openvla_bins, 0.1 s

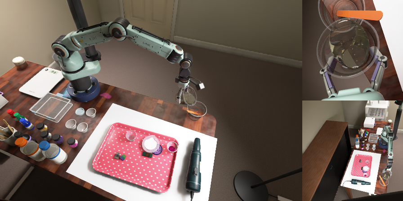R 151 -22 765, 8 66 75, -55 65 -52, 70. Camera 696, 1 -62 -79

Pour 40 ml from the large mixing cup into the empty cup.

128 128 127 129 126 129 186
